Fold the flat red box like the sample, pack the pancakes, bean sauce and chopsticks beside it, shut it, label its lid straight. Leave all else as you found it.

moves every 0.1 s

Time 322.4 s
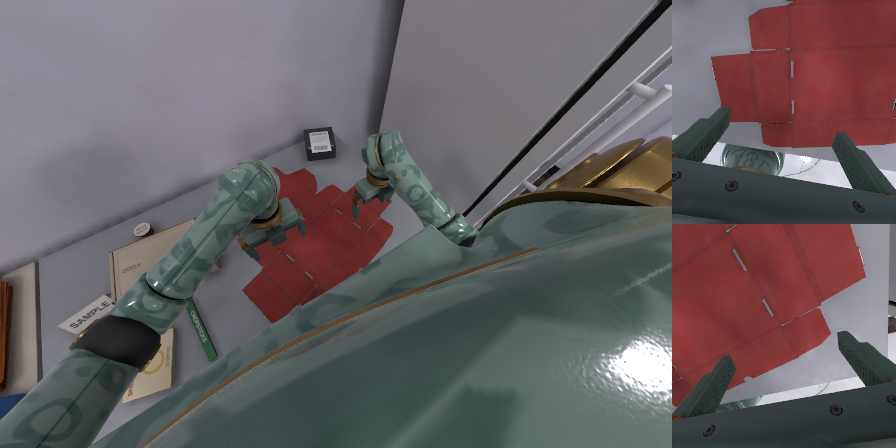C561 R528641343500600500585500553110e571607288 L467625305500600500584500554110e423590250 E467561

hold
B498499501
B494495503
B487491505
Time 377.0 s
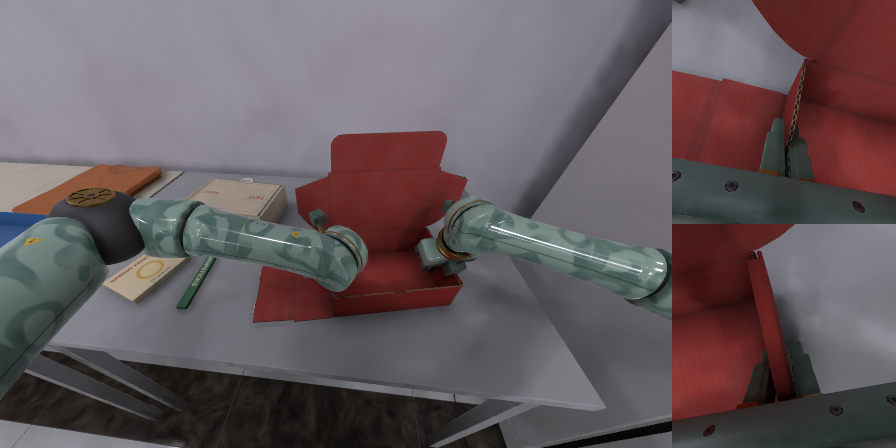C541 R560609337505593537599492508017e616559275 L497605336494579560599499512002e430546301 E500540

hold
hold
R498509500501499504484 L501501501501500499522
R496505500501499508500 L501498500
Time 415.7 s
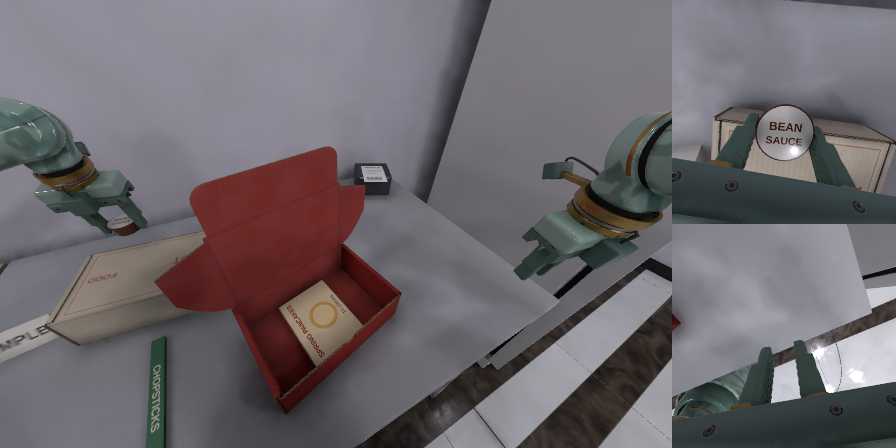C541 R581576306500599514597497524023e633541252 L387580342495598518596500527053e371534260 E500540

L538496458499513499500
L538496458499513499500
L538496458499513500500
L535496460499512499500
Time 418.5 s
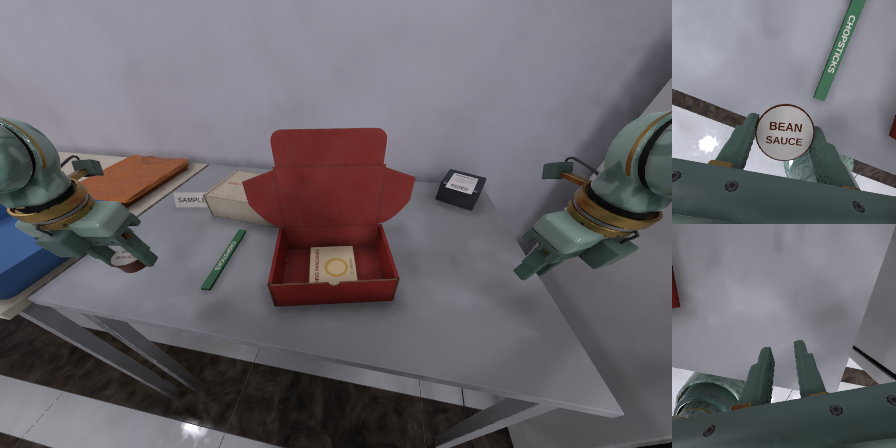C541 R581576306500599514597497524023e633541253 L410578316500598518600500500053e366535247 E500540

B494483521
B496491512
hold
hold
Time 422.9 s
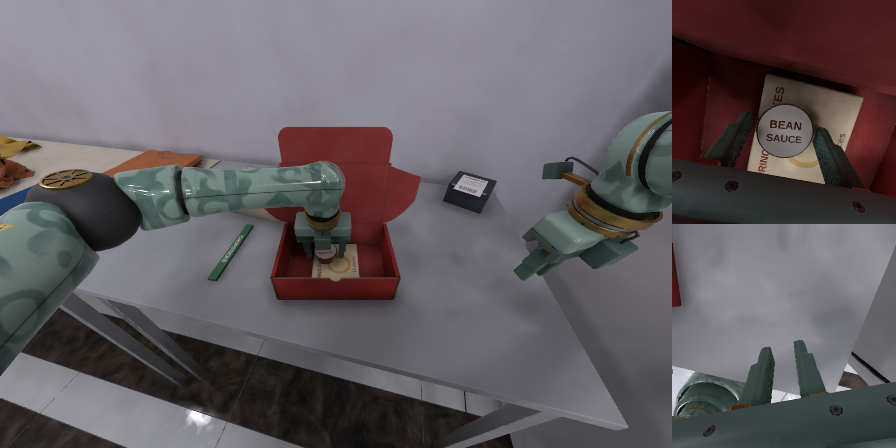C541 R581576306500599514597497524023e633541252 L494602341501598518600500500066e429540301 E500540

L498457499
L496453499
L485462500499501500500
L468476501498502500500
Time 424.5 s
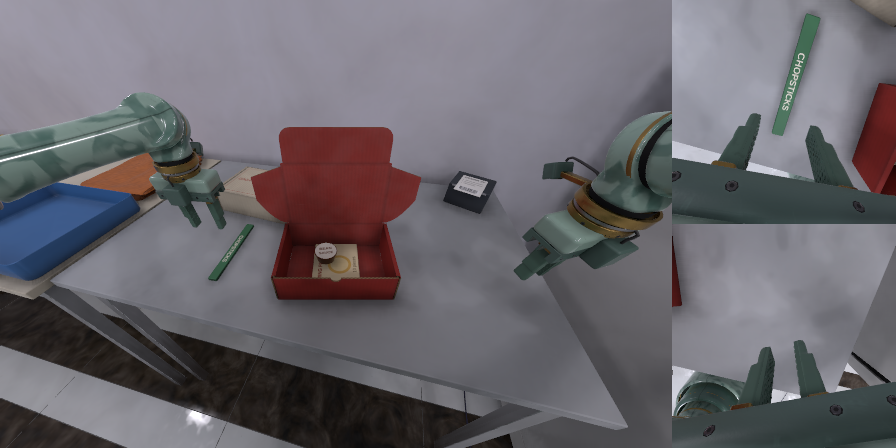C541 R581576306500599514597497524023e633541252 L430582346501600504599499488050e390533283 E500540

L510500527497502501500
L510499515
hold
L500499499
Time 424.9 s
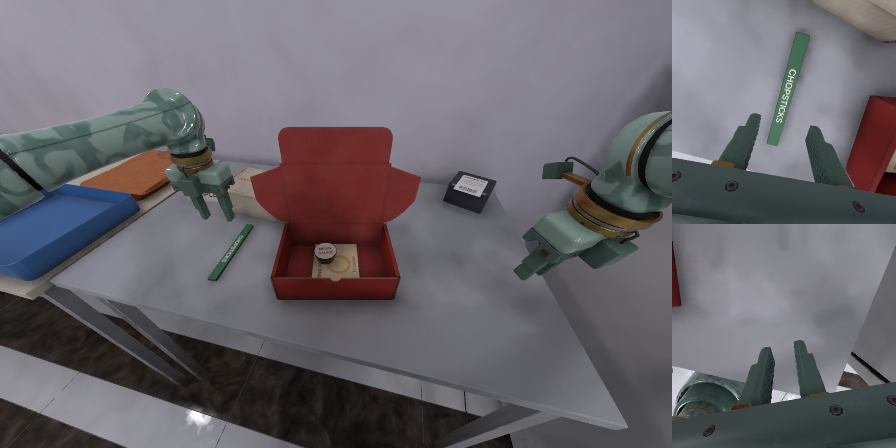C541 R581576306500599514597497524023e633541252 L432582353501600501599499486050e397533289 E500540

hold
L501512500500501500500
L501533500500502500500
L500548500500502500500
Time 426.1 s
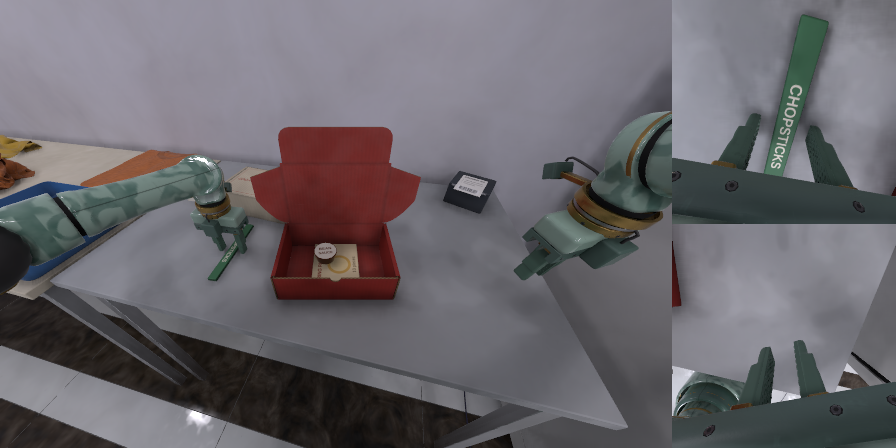C541 R581576306500599514597497524023e633541252 L432610353500600501599500483050e397548289 E500540

hold
hold
hold
L500500500
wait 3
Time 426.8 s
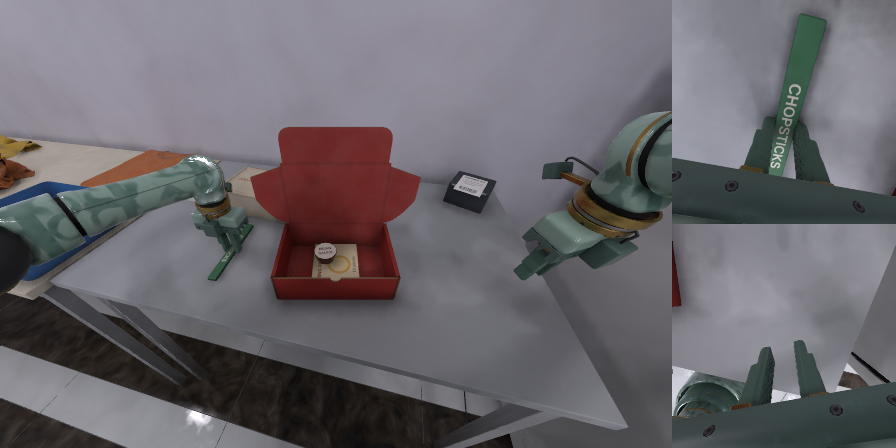C541 R581576306500599514597497524023e633541252 L432610353500600501598500482021e397548289 E500540

L500479499
L500458499
L500447500
L499450497500501500500
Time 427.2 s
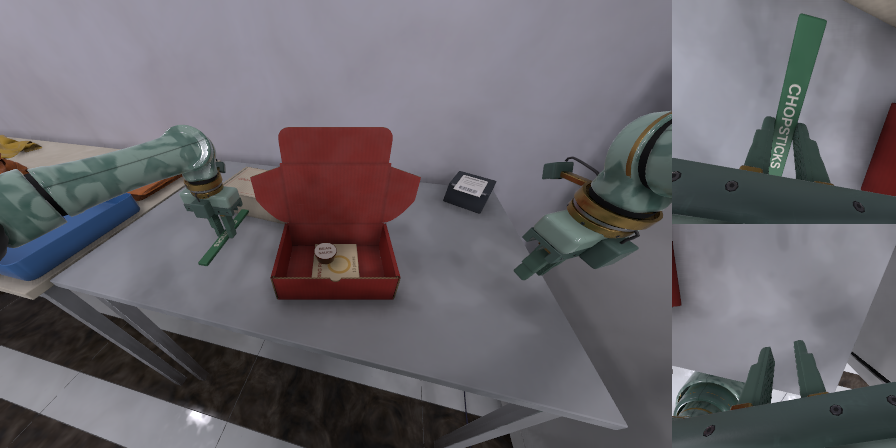C541 R581576306500599514597497524023e633541252 L432594353500600501598500482021e397541289 E500540

L495458485500506500500
L491467471500512500500
L494481459500520500500
L502494455499526500500
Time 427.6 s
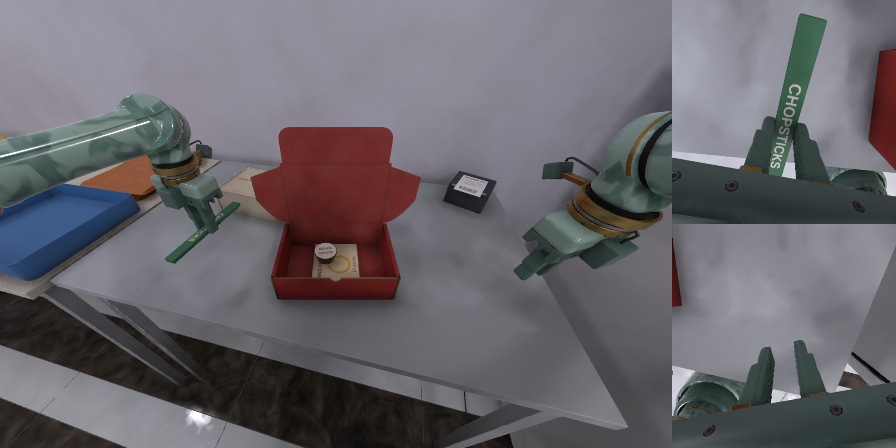C541 R581576306500599514597497524023e633541252 L430582340501600502592500462021e388535282 E500540

L522500462499529500500
L541501474499530500500
L553500486499528500500
L556500493499525500500
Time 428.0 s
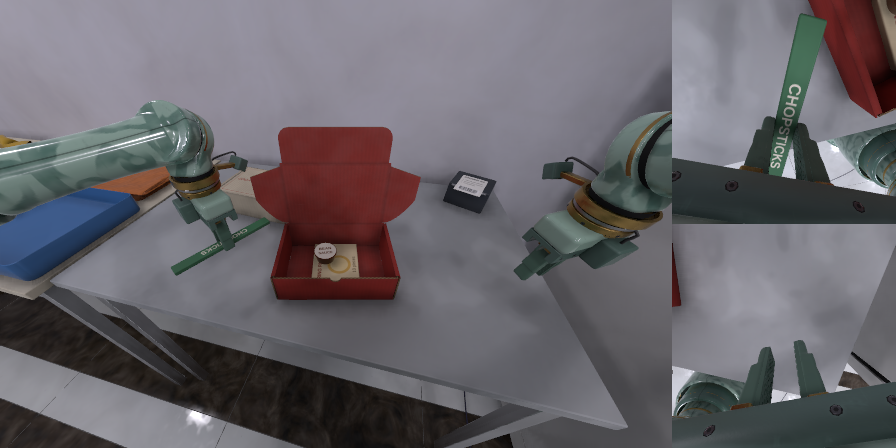C541 R581576306500599514597497524023e632541252 L447582331500600501569501428021e389535283 E500540

L556500496500524500500
L556500496500523500500
L557500497500523499500
L557500497500523499500
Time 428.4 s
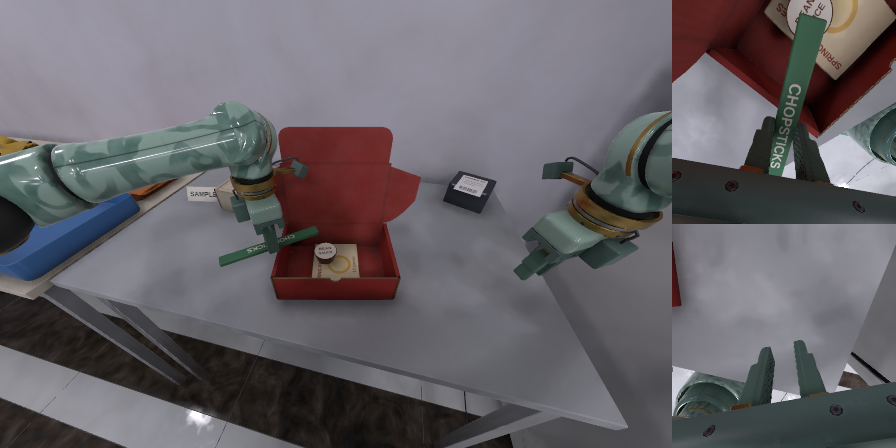C541 R581576306500599514597497524023e633541252 L468582329500600501545501411021e405535293 E500540

L556500497500523500500
L556499497500523500500
L556499497500523499500
L552499497501522499500
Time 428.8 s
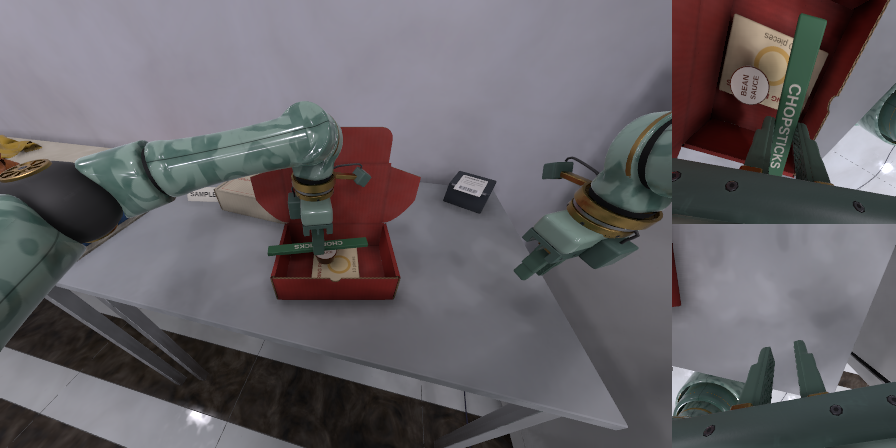C541 R581576306500599514597497524023e632540252 L495582328500600500508500400021e425536300 E500540

L533500498501514499500
hold
L500499500
hold
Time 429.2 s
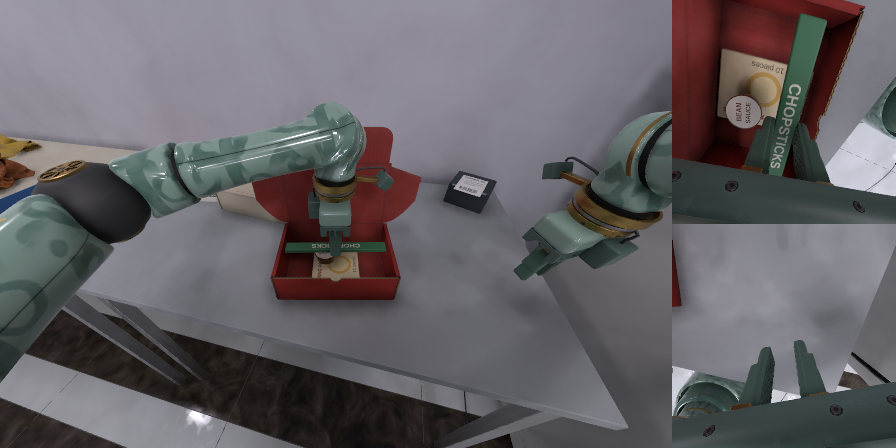C541 R581576306500599514597497524023e633541252 L501582327501600500500500400021e433537301 E500540

L499502500
L499519500
L499536500
L499544500e500534499
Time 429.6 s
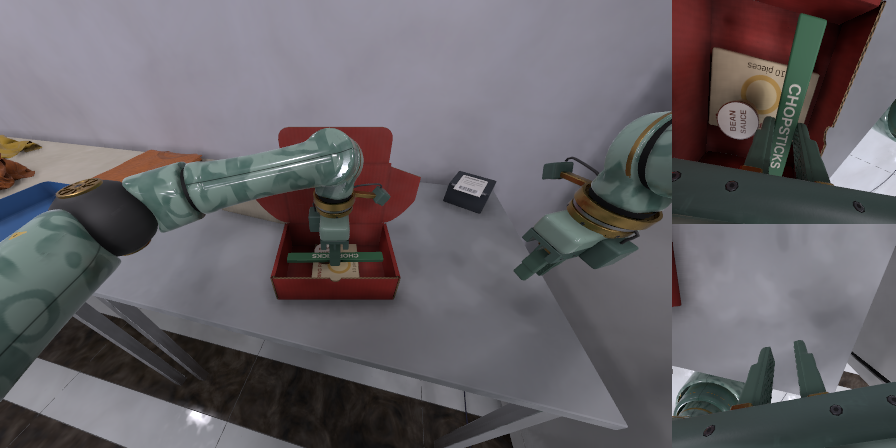C541 R581576306500599514597497524023e633541252 L500593328501600501500501400021e432543301 E500540

L500541500e501533498
L500532499
L500521499
L500510499
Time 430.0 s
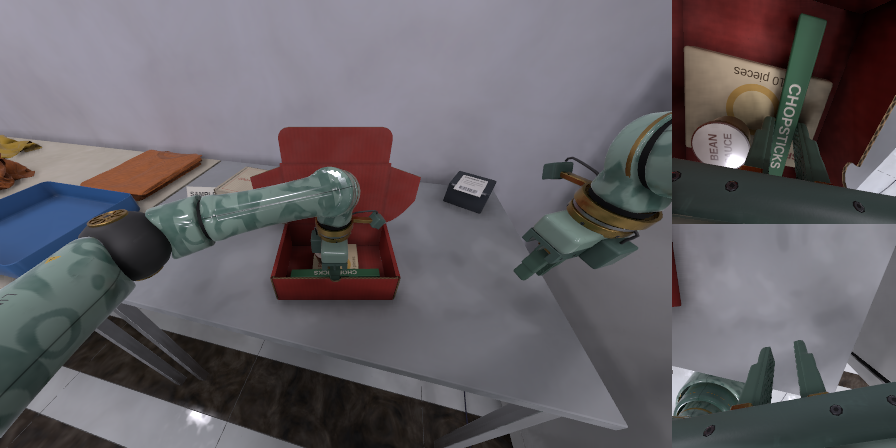C541 R581576306500599514597497524023e633541252 L500605328501600500500500400021e432553300 E500540

L500503499
hold
hold
L500499500500501501513
hold
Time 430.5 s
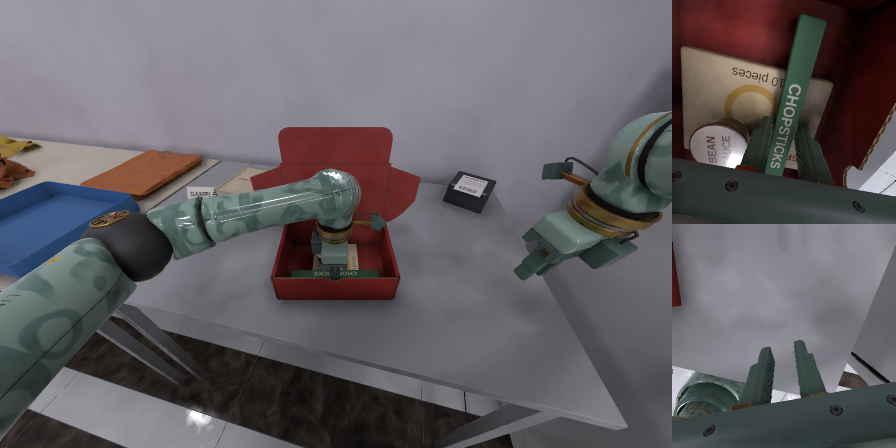C541 R581576306500599514597497524023e633541252 L500605328501600501499501400026e433554300 E500540

L500499500500500500500
hold
hold
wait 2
L499500499
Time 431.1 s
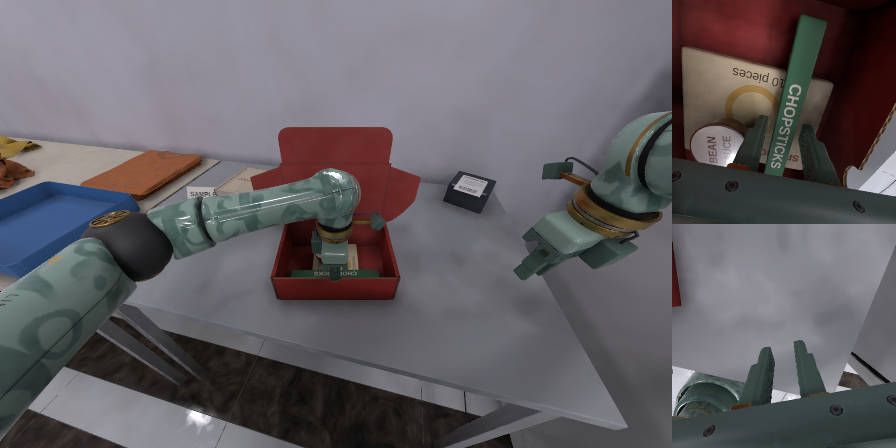C541 R581576306500599514597497524023e633541252 L500605328501600500499500400034e433554300 E500540

hold
hold
hold
R500497499 L500497499
R500491499e499492498 L500490499e501486498
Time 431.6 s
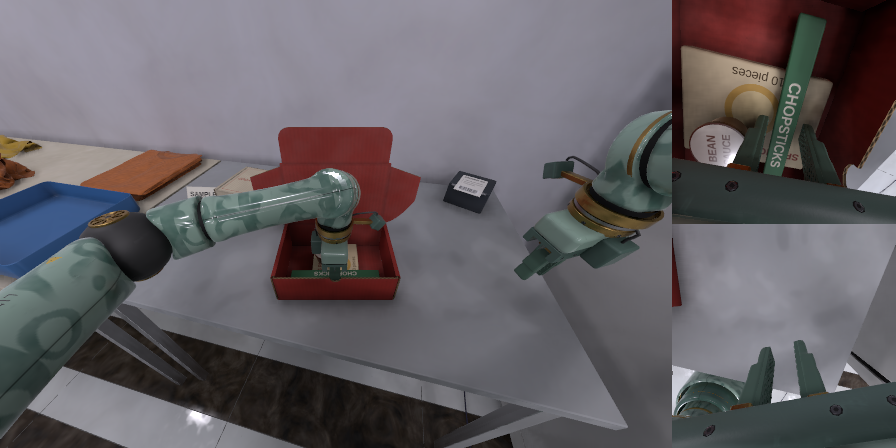C541 R581575306500599514597497524023e633541252 L500605328501600500500500400034e432554300 E500540

R500482498501500500500e499483497 L500481499501500500500e502473495
R499475497e498477496 L500474499e503467493
R499472498e497475498 L500472498e503468493
R500475500e497477498 L500475500e503472493
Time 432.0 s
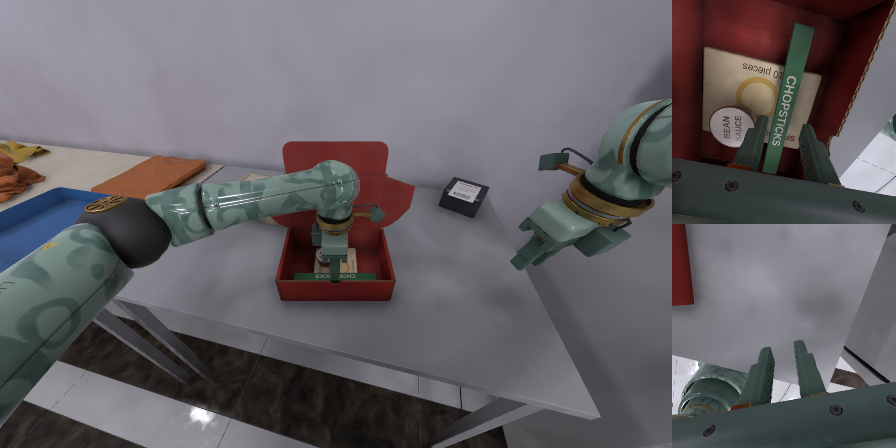C541 R581574310500599515597497524023e632541255 L500603332501600501499501400034e433550303 E500540

R500479500e498479497 L500479500e503477493
R500480500e498479497 L500480499e503479493
R500480500e498479498 L500480499e504479493
R500480500e498479498 L500481500e504479493
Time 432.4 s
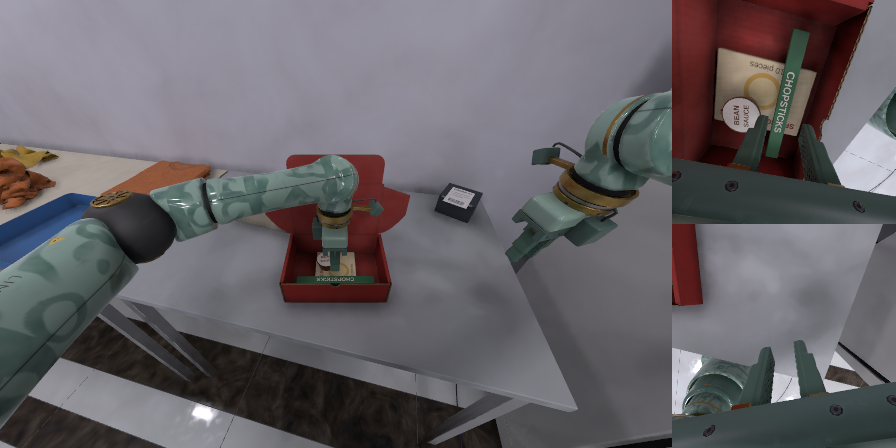C541 R581574314500599514597497524023e631540258 L500603336501600501500501400034e435549304 E500540

R500481500e498479498 L500482500e504480493
R500483500e498479498 L500484500e504482493
R499490500499500500500e498483498 L499490500499500500500e504488493
hold
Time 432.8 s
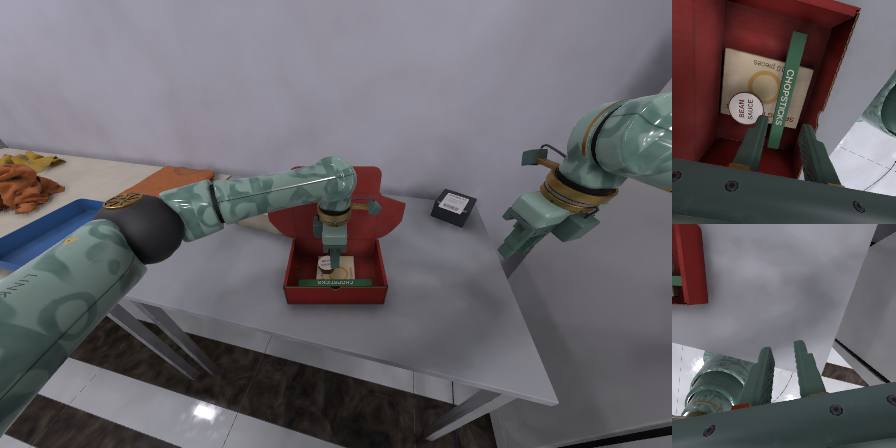C541 R581577318500599514597497524023e630540261 L500606340501600500499500400034e437550304 E500540

hold
hold
hold
hold
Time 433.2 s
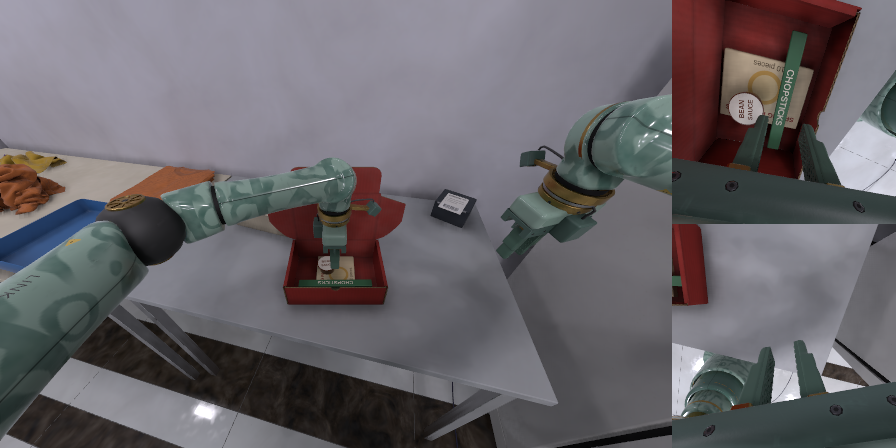C541 R581577318500599514597497524023e630540261 L500606340501600500499500400034e437550304 E500540

R489499516502488503504 L482491502500500497500
R478499533504476506509 L464483506500500494500
R471499541506471508500 L454479509500500492500
R471499541506470508504 L454478508500500491500
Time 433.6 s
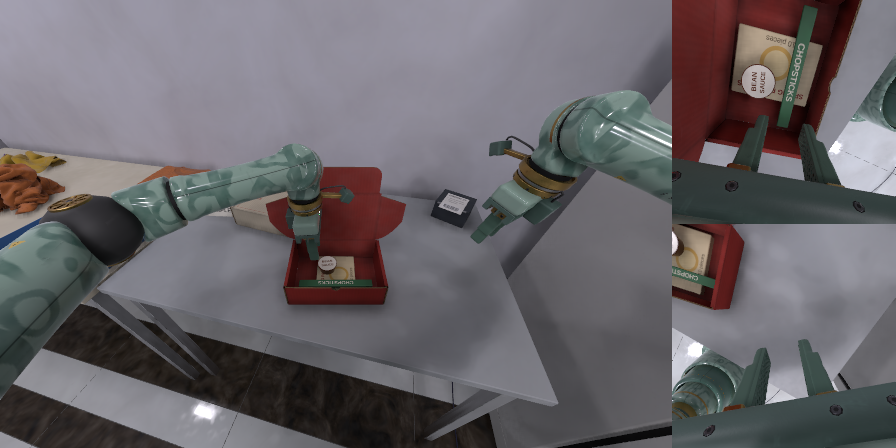C541 R573577331486598517584503554036e626543268 L486599343509600500499501400034e424549302 E500540

R473499540506470508500 L456477506500500492500
R473499539506471508505 L456478506500500492500
R472499539506471509500 L456479507500500492500
R471499539506470508505 L455479508500500492500
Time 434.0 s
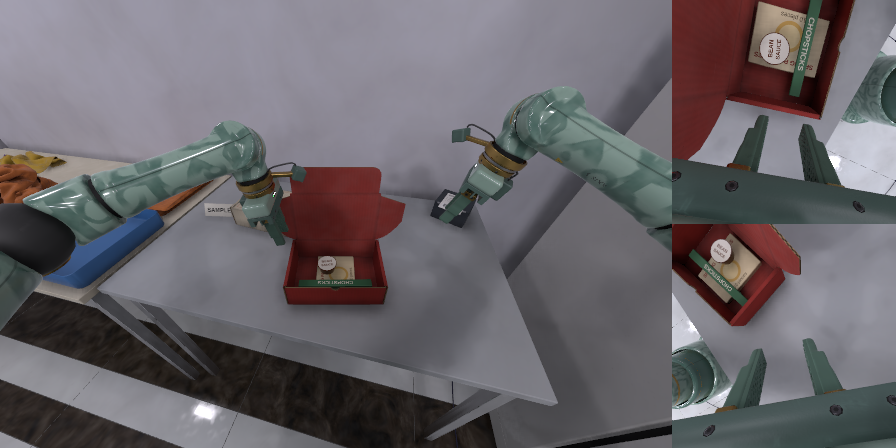C541 R562577348468594513554506584046e615549280 L467590346522598501499501400034e405547296 E500540

R472498539507470508500 L456479507500500492500
R473498538507471508504 L456479508500500492500
R474498537506472508500 L459479510499500492500
R476499534506474507500 L464479514499500491509
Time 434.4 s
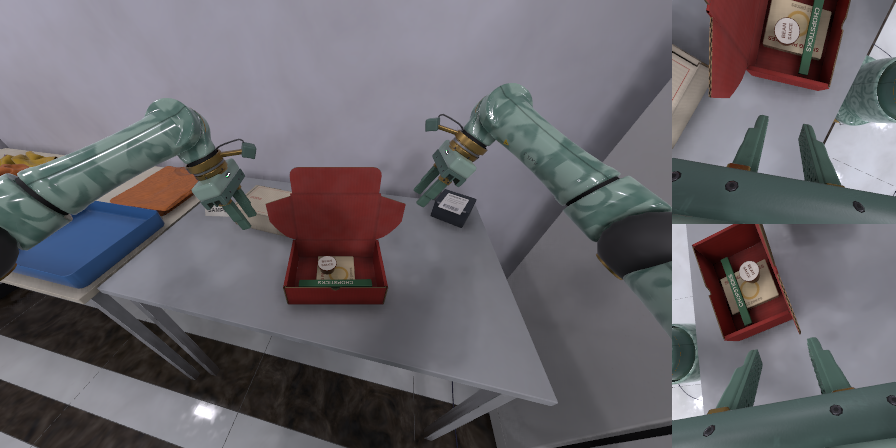C541 R551576365453588504514503599050e597550294 L449581350534594500499500400037e394546290 E500540

R483500522504482505500 L479481524500500490500
L497485534500500489507
L517490539500500490500
R501499500501500500500 L530495539501500492500
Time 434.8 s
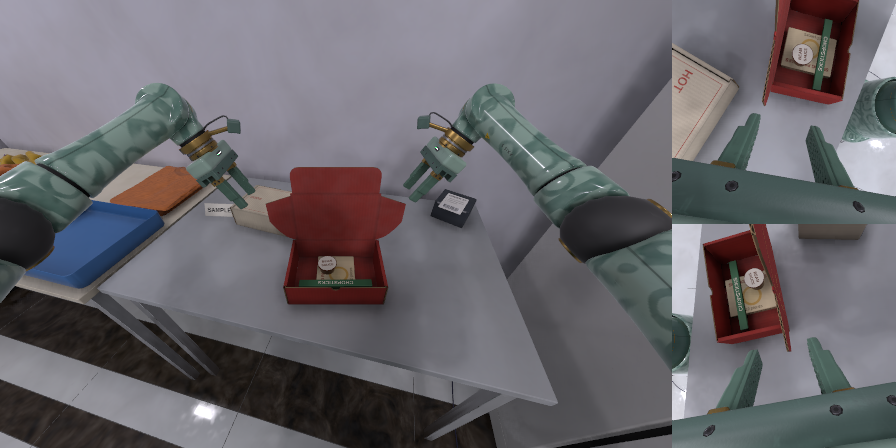C541 R548576368450586500502501600050e586547299 L448576363547588500499500400051e402544295 E500540

L525499527501499495500
L511500511
hold
hold
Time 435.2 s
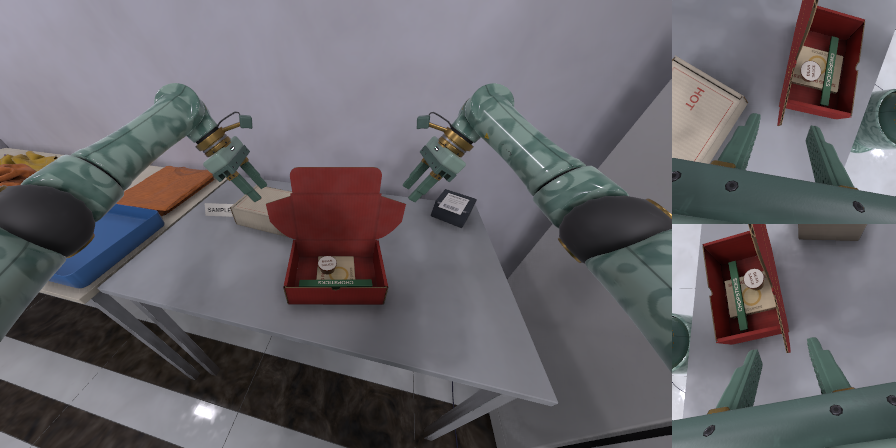C541 R548576368450586501502500600050e586547299 L454576369551586500500501400051e412543300 E500540

hold
hold
hold
L501500499
hold
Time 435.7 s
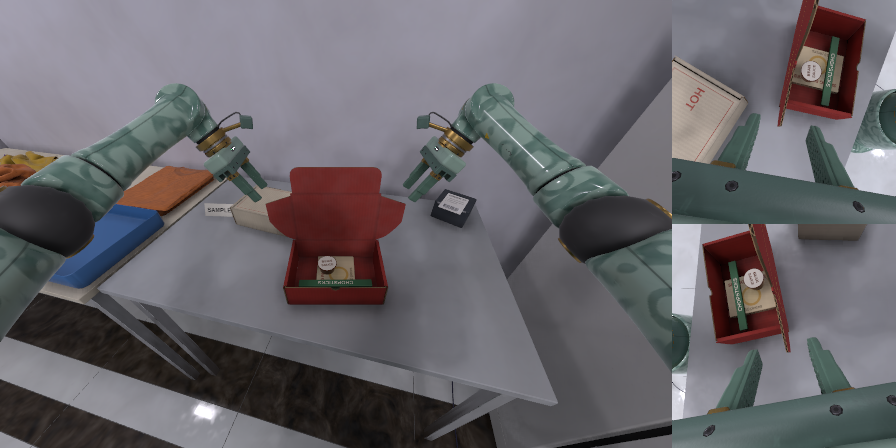C541 R548576368450586501502500600050e586547299 L454576369551586501500501400051e412543299 E500540

hold
hold
R495509499 L506509499
R489518499 L512519499
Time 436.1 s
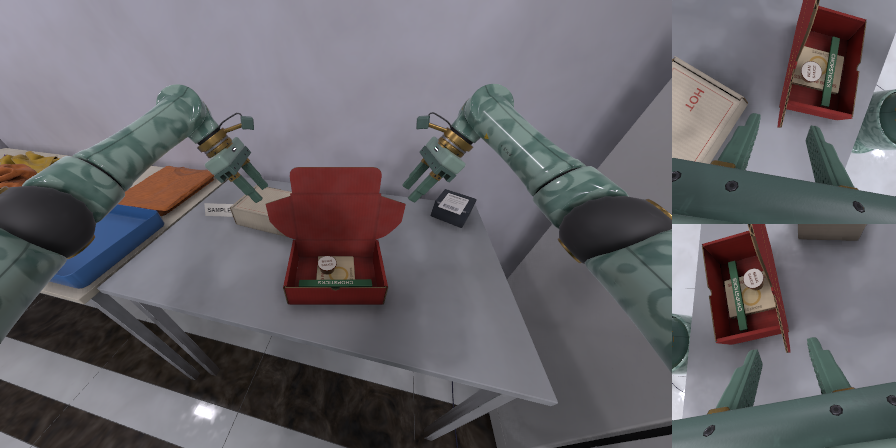C541 R547578368450586501502500600050e586548299 L455577370551586501500501400051e412544300 E500540

R487524499 L514524500499500500500
R487523500499501500500 L514523500
R487523499 L514522499
R487521499500501500460 L513521498500499500460
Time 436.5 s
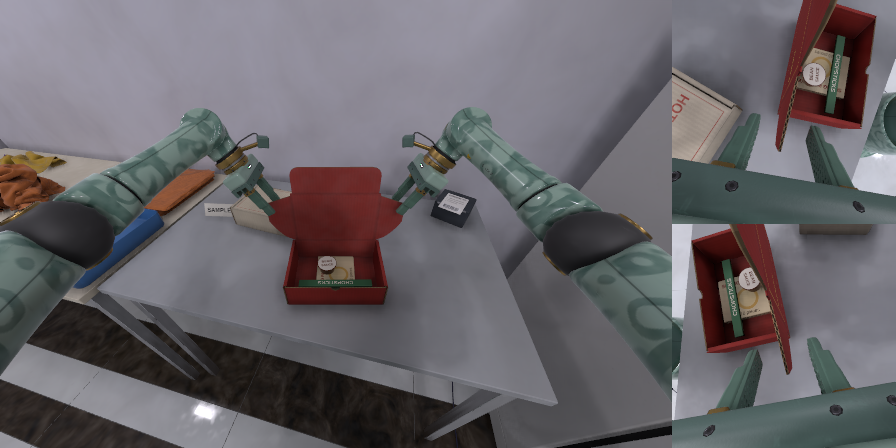C541 R541588368450587500503502600050e583554299 L461588369551586500500500400051e415550300 E500540

R491514499500500500460 L508514499500499500460
R497504499500500500460 L503504499500500500461
R500499499500500500489
R501499499
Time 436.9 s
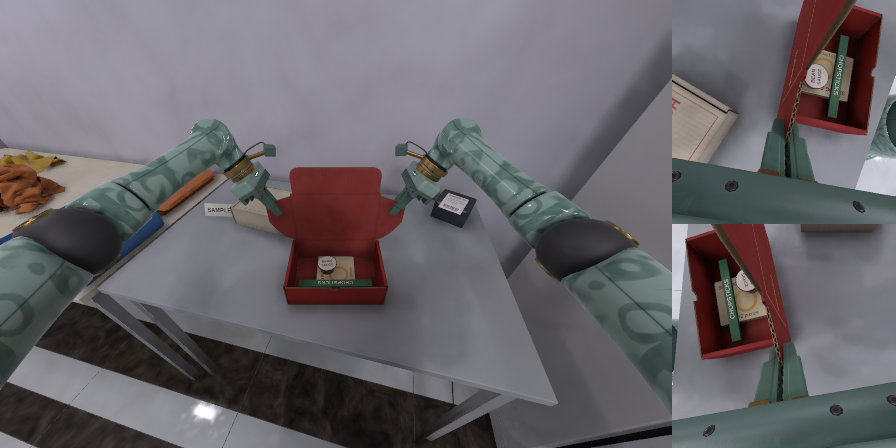C541 R539591368450587500503502600002e583556299 L463591369551586500501499400002e415552300 E500540

hold
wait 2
R501499499500502500500 L499499499500498500500
R500499497500512500500 L500499497500489500500
R500499493500523499500 L500499493500478501500
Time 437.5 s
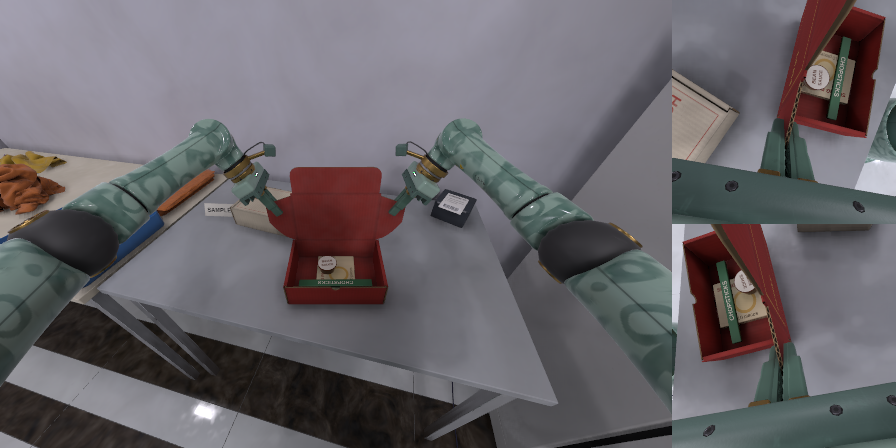C541 R539592368450587503510502599002e585557297 L464591369550586503507499400002e413553299 E500540

R497499488501534500500 L502499488500466501500e459502481
R495499486500543500500 L504499486500457501500
R492499485500548500500 L507499486500452500500
R490499487499549500500 L509499487499451500500
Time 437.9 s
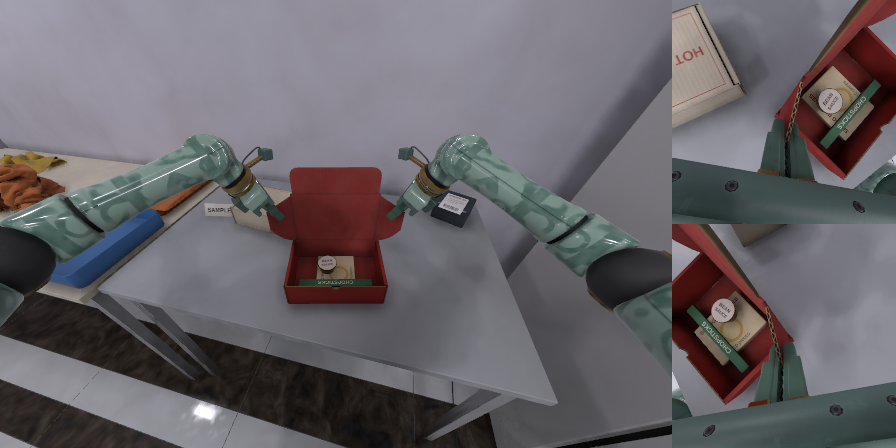C541 R537592364461587532564500577002e600562290 L465591365540586531561500421002e397552292 E500540

R488500488500548500500 L512500488500451500500
R488500489502547500500 L513501489502453500500
R488501489506542501500 L513502489506457499500
R488503488509537502500 L511503488509463498500
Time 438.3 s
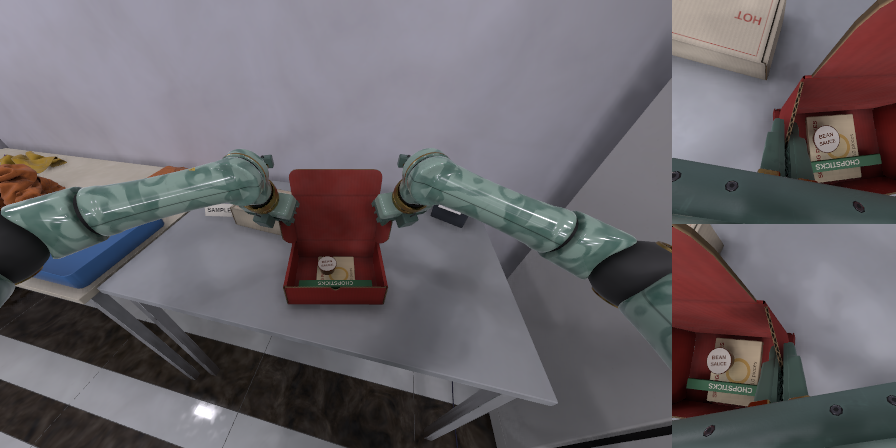C541 R533592359487585551597499525002e597560292 L469591360515585551596500471002e401547294 E500540

R490504487512528503500 L509505487512472497500
R493506486515519503500 L506507486514481498500
R496508485517510502500 L503509485517490498500
R498510485518503501500 L501510485518497499500
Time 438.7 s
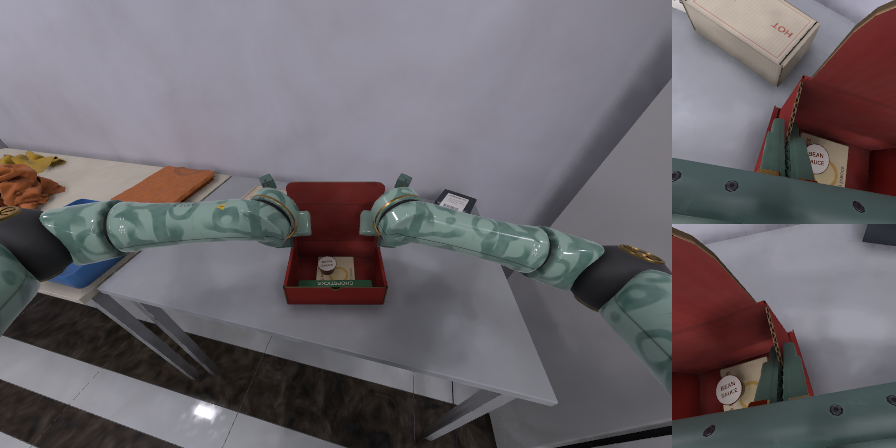C541 R530594354507573568599502488002e594564292 L473594355496572569600497508002e405550296 E500540

R500511486519499499500 L500512486518500501500
R500513486520498499500 L500513486520501501500e498522495
R501515486521498499500 L500515486521502502500
R500515487521498499500 L500516488521502502500
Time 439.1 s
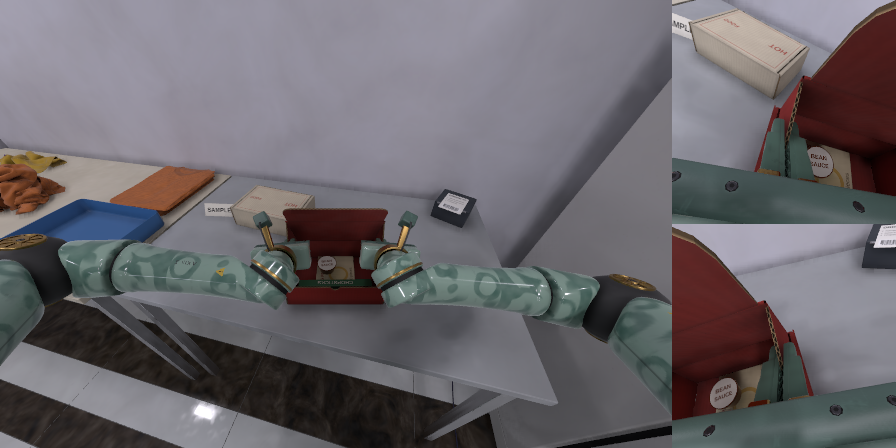C541 R530600348506546588599504490002e597574286 L472600348496546589600495507002e404560294 E500540

R500516489520498498500e501518489 L499516489520502502500
R500516491520499498500e499515491 L499516491520501502500
R500511493514499499500 L500512494514501501500
L501505497
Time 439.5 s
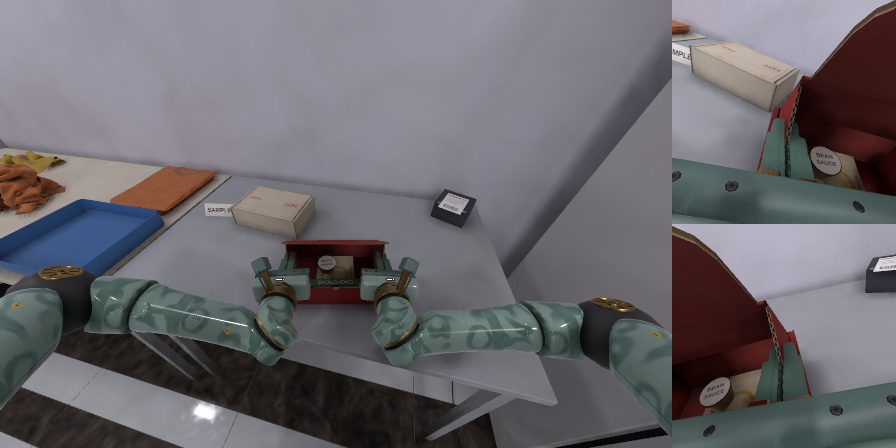C541 R530607344505520598600504494002e597581282 L472606344498520598600496503002e405571290 E500540

R500500499
L500500499500500501500
hold
L500500500500500501516
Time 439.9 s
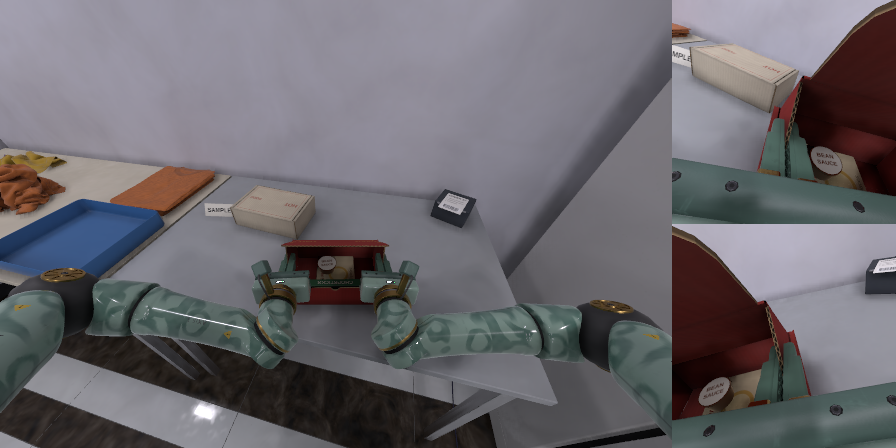C541 R530607344505520598600504494002e597581282 L472607344498520598600496503007e405571290 E500540

L500500500500502502500
L499499499500503504500
L498496488500503503500
L498494474e494505494
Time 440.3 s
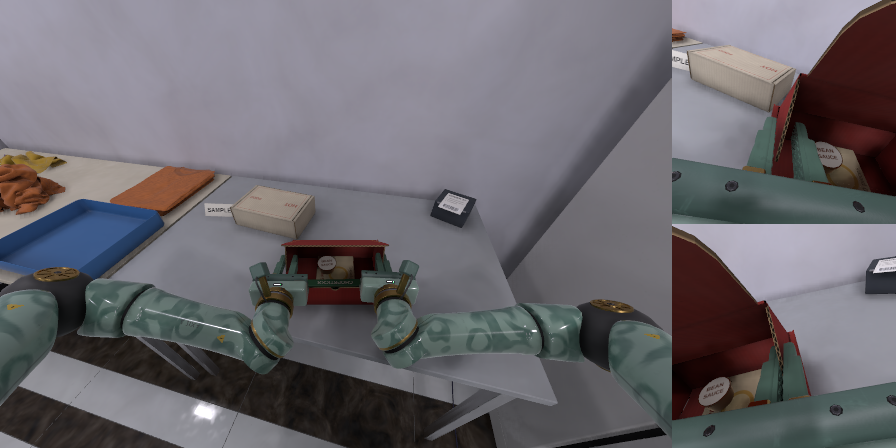C541 R530607344505520598600504494002e597581282 L472606342500520598600500500018e404570290 E500540

L498492465501502501500e492509492
L496491465502504502522e489507490
L484490473507514506500e468486484
L472489483513526512500e447458475
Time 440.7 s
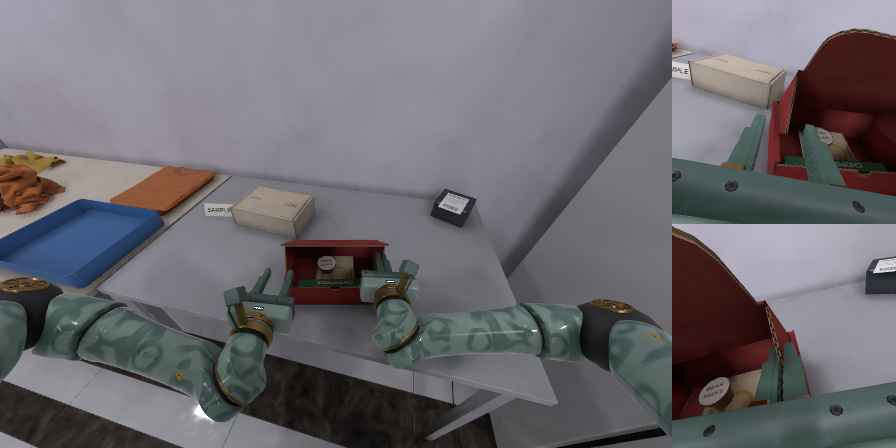C541 R530606344505520598600504494002e597581282 L469603329509516598599504490040e396570285 E500540

L473492490512525511500e450463469
L487496495506513506500e468493470
Le483516474
Le489522475
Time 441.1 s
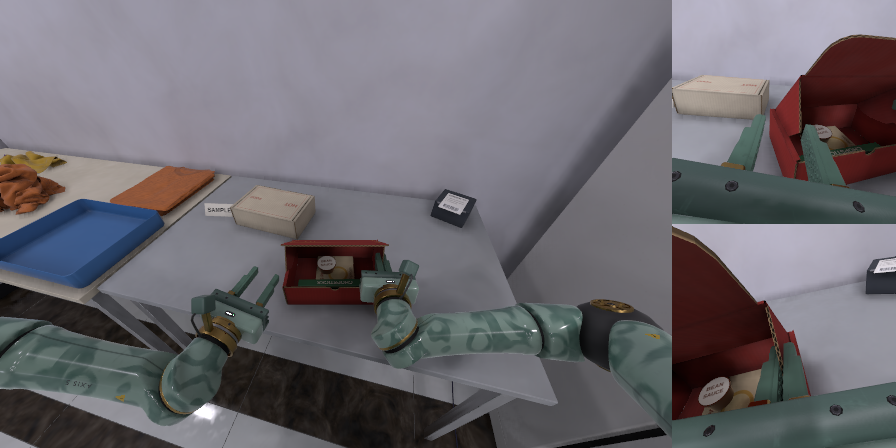C541 R530607344505520598600503494002e597581282 L462601327530507595594516469040e381564274 E500540

Le491522475
Le493521476
Le494521476
Le496520476
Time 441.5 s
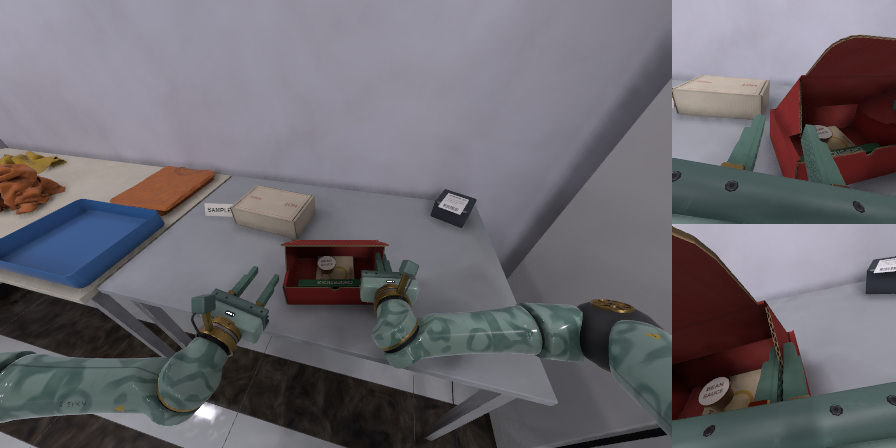C541 R530607344505520598600503494002e597581282 L462601327530508595594516469040e378573263 E500540

Le498520476
Le500520477
R500500500 L501499499e501521476
L501499499501501500500e503520476
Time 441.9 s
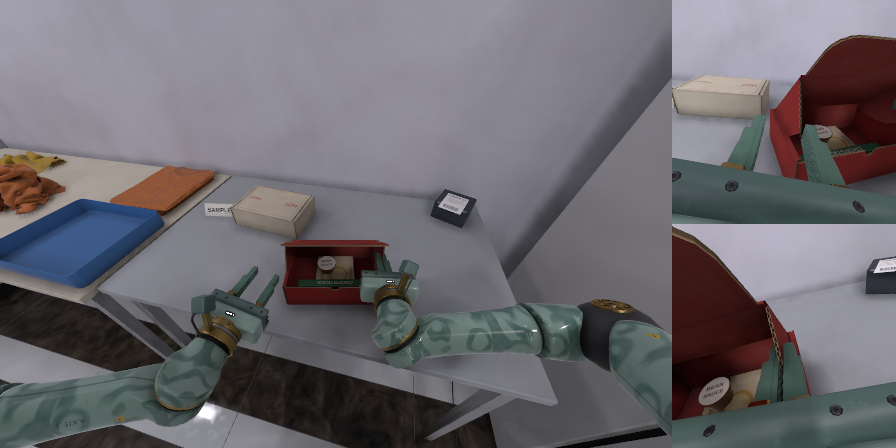C541 R530607344505520598600504494002e597581282 L462601326530508595594516469040e378582254 E500540

Le505520475
L500499500e507521475
Le509522475
Le511522474
